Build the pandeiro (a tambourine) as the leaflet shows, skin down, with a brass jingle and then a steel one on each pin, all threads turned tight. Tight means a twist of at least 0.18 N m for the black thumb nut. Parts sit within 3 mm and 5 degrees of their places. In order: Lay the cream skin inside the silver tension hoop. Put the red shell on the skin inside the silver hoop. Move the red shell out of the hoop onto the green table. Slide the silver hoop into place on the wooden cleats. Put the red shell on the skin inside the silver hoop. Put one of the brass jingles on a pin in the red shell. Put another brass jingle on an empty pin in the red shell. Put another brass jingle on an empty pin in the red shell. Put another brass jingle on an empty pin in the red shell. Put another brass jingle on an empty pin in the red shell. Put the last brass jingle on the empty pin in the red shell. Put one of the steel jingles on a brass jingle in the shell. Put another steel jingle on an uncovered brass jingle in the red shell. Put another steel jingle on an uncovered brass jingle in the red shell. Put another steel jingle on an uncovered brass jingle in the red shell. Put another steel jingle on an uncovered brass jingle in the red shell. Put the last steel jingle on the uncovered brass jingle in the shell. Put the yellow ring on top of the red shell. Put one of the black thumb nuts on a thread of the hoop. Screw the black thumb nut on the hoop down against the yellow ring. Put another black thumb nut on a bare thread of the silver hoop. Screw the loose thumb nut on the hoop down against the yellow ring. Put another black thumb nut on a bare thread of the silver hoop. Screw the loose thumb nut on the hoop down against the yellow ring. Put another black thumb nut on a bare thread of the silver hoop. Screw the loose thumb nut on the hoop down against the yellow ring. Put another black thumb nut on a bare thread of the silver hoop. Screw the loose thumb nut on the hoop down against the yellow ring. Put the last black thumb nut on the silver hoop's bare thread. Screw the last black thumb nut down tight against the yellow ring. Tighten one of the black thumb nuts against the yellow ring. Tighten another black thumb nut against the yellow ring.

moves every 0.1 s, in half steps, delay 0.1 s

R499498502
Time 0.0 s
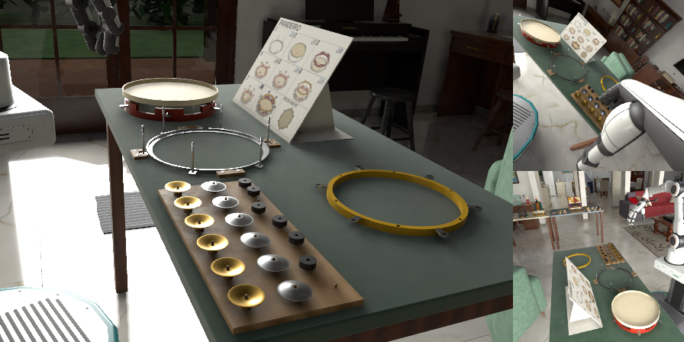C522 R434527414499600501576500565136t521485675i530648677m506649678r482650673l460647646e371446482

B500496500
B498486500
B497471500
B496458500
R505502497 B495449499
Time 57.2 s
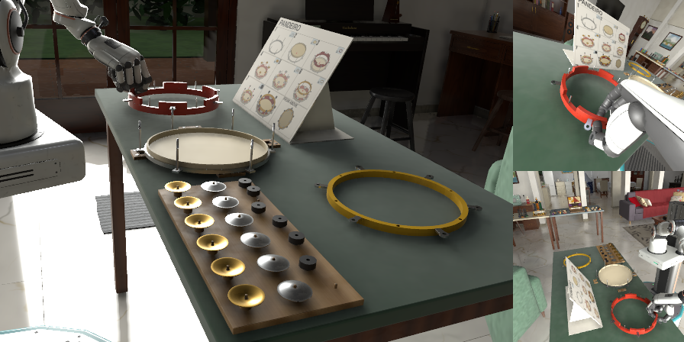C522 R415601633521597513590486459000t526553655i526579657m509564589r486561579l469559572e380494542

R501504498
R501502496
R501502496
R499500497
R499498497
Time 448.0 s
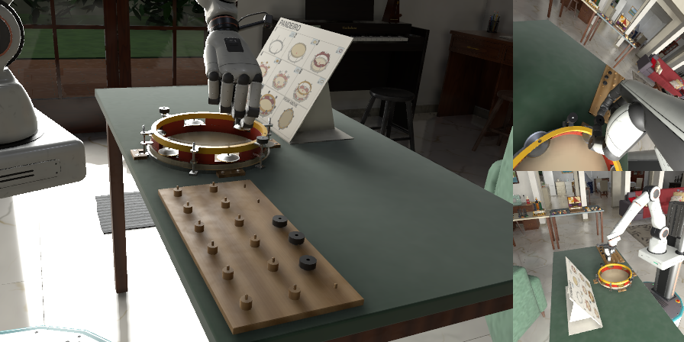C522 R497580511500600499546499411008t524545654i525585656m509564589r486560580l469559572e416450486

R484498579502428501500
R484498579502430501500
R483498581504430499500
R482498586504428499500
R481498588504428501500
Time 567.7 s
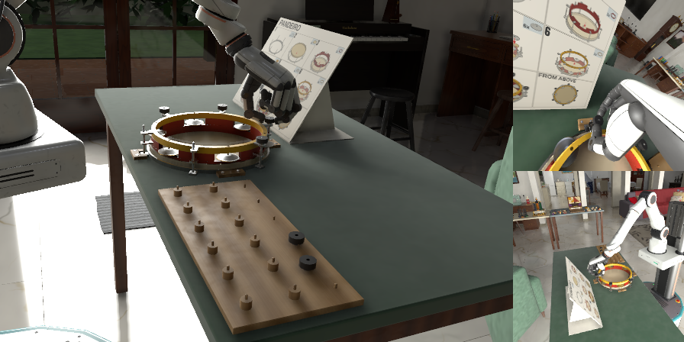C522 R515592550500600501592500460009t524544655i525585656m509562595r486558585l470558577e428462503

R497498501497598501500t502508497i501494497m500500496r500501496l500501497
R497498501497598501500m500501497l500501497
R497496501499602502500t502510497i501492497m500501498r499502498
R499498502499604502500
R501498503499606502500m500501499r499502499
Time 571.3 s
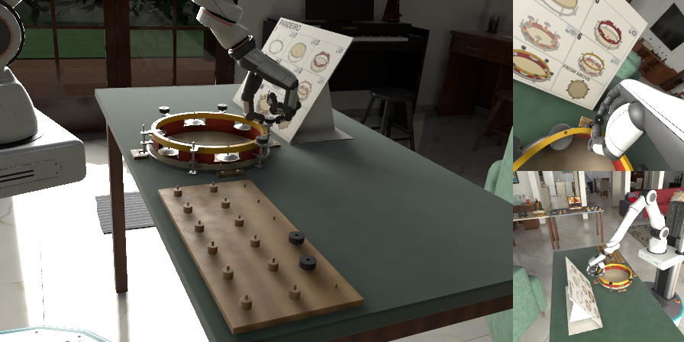C522 R515592551500600499599500517009t524544655i525587657m509561604r486557593l470556583e426456492

Rm500500495r500500496l501501496
R499498497500526500500t501506498i501494498m500500495r500500496l501501496
R499496497500564500500r500500496
R498496499500588500500t501508498i501493498m500500496r500501496l500501497
R498498499500598500500t501509497i501493497m500500496r500501496l500501497
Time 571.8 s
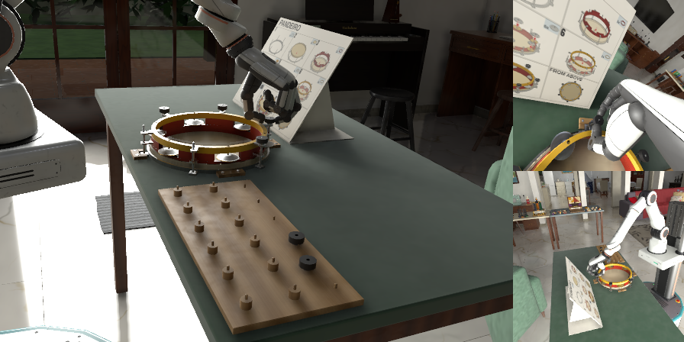C522 R515592551500600500597500477008t524544655i525586656m509561596r486557586l470557578e427459498

R497498501498600499500t501510496m500500496r500501496l500501497
R497498501497600501500t502510496m500500496r500501496l500501497
R497498501497600501500m500501497l500501497
R497498501497600501500r499502498
R497498501499604502500m500502498r499502498
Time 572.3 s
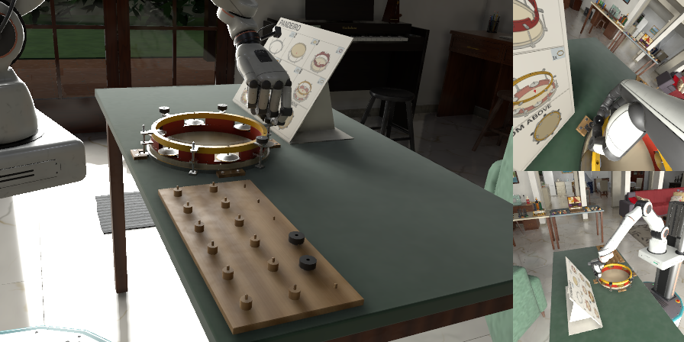C522 R515592551501600499537499407008t524544654i525586657m509562591r486559581l469559573e437475514

R500498500501604503500
R500498500501592503500
R500498500501552503500
R500498500501516503500
hold
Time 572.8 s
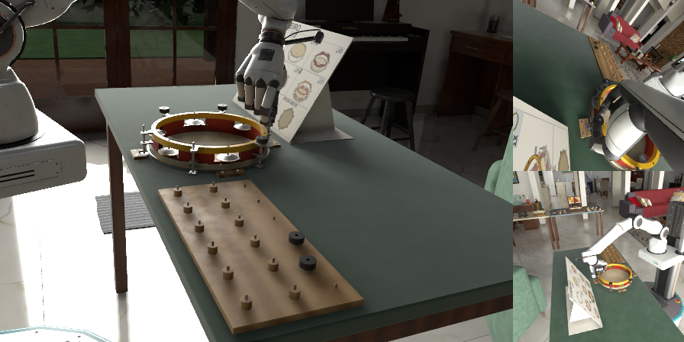C522 R514592552500600499475499403009t524545654i525587657m509563589r486560580l469559572e447492518

hold
R501498498500496500500t501505498i501494498
R499498497500490500500t500501500i500499500
R499498497500476500500t500499500i500501500
R499498496500460500500t500499500i500502500
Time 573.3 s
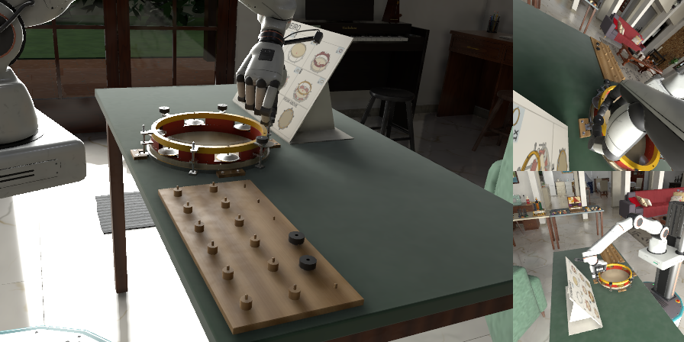C522 R514592551500600499485499401010t524544655i525588657m509563589r486560580l469559572e446489518

R499498496500438500500t500498500
R499498496500418500500t500497500i500503500
R499496496500408500500
R499496496501406498500
R499496496501406498500
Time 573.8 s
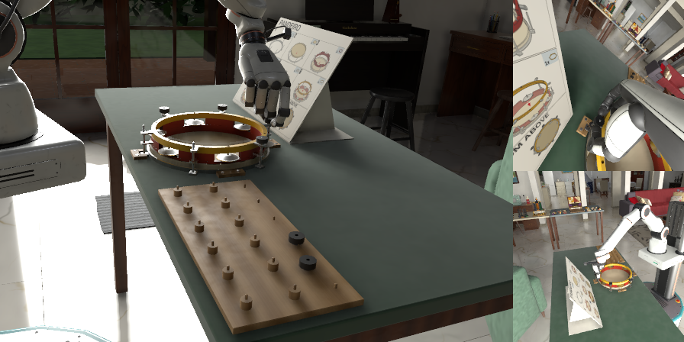C522 R515592551499600499557500418015t524541655i525591657m509563589r486560580l469559572e434471511

R501496498501408498500t500501500i500501500m500499504r500499502l500499502
R501496498501408498500m500499508r501496505l501496504
R501498496501408498500m500499508r501498508l500497508
R501498496503406499500m500500509l500499505
R499498497503414499500m500500507r499500504l501500503
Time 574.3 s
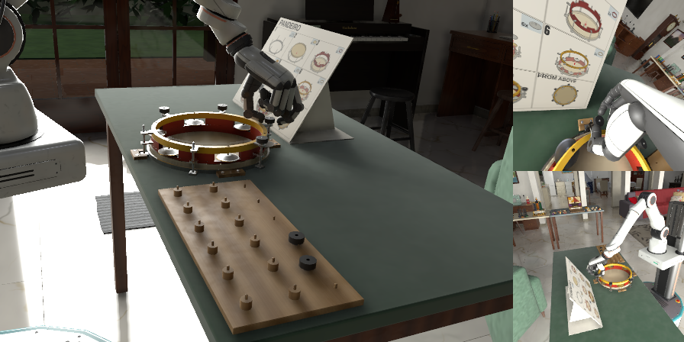C522 R516592551500600498600500493014t524542655i525592657m509562598r487557587l469556579e427457496

R499496497503446499500r499500503l501500502
Rm500500503r499500503l501500502
Rr500500503l501500502
R499498497m500500502r500500503l501500503
Rt500502500i500496499r500500503l500500503
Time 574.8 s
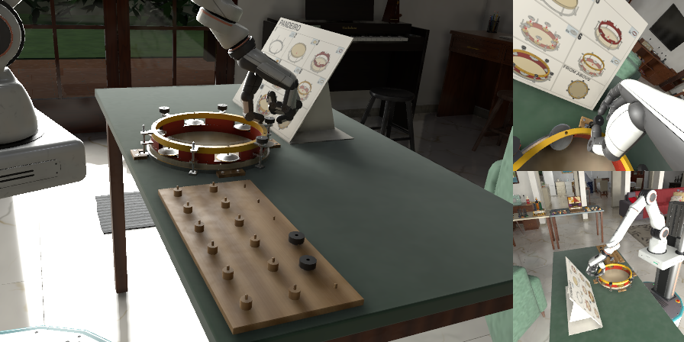C522 R515592551500600499599500517014t524542655i525592657m509562604r486557592l470556582e426456492

Rt500505500i500494499l500500502
hold
Rt500499500i500495500
Ri500499500
Rt501505497i501494497m500500498r500500498l501500498
Rt501513495i502488494m500500495r500500496l501500496
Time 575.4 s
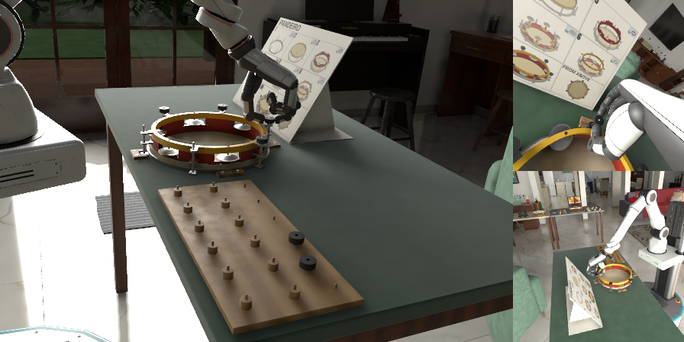C522 R515592551500600499599500516009t524544654i525587656m509562604r486557593l470556584e426456492

Rt502517493i503484492r500500496
R499498497500506500500m500500495r500500496l501501496
R499498497500540500500t502517493i503484492m500500496r500500496l501501496
R499498497500576500500m500500496r500501496
R498498499500594500500m500500496r500501496l500501497
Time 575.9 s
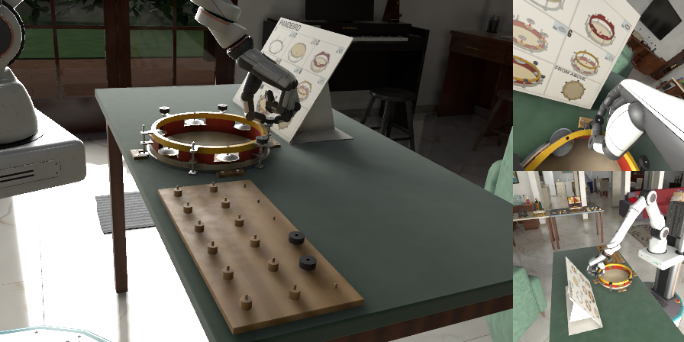C522 R515592550500600500599500487006t524546654i525585656m509562597r486557586l470557578e426458497

R496498501500598500500m500500496r500501496l500501497
R496498501497598501500i503485493m500500496r500501496l500501497
R496498501497598501500m500500496r500501496l500501497
R497498501499600502500
R497498501499604502500m500502498r499502498l500501498
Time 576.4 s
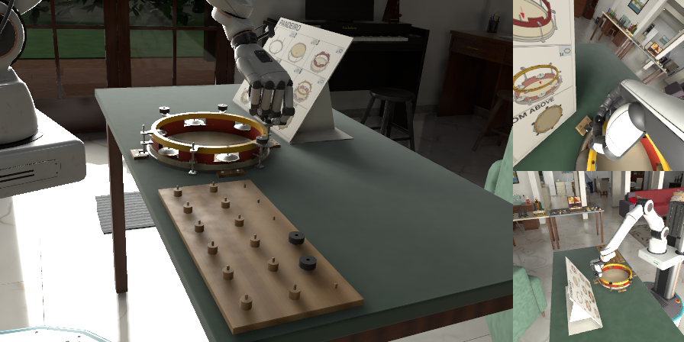C522 R515592551501600500548499412006t524546654i526585656m509562591r486559581l469558573e435472512

R497498501499604502500
R499498502499602502500
R499498502501576503500
R498498499501534503500
hold
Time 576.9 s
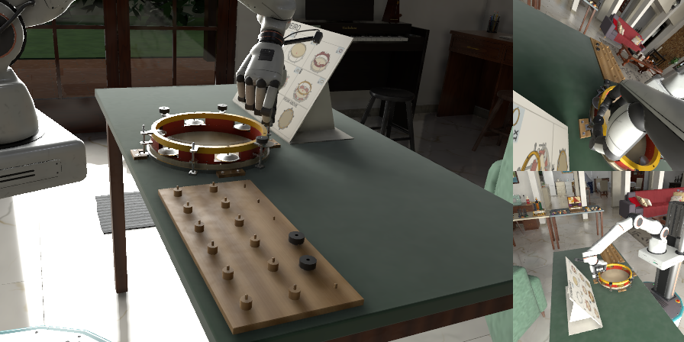C522 R514592551500600499475499403007t523546654i526585656m509564590r486560580l469559572e447492518

R499498497
Rm500500499r500501499
R499498497502498501500t502508497i501492497
R499498497500496500500t500499500i500499500m500500501r500499500
R499498497500492500500i500501500m500500501r500499500
